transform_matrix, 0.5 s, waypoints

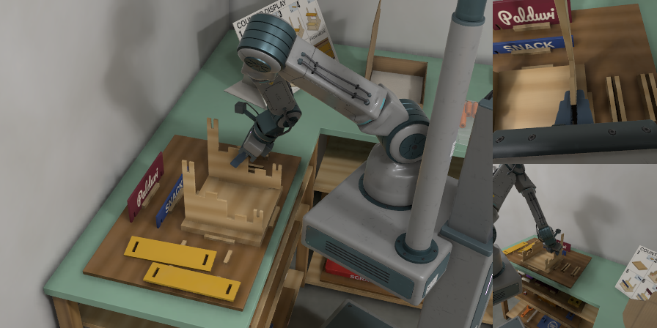R 483 71 106, 51 21 -83, 38 -92 0, 6. Base. Camera -426 1151 1170, 50 -62 -61, -77 -63 1
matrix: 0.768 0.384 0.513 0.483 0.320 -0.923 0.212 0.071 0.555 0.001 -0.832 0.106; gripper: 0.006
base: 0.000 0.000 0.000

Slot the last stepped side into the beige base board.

matrix: 0.768 0.385 0.512 0.483 0.320 -0.923 0.214 0.071 0.555 0.000 -0.832 0.097; gripper: 0.000
